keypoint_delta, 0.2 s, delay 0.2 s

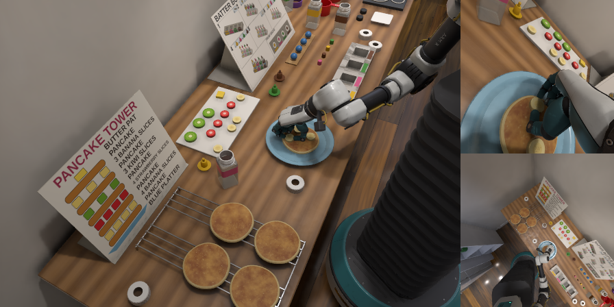R 149 883 772, 0 100 0, -96 0 29, 13, tips 17 26 107, 17 64 108, 6 44 73, -10 40 64, -21 39 58. Base. Camera 1760, -3 77 63, 100 4 0

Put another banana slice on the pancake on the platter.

R500500500511500497489500504t499494500i499510499m500500502r500500502l500500501 B500500500
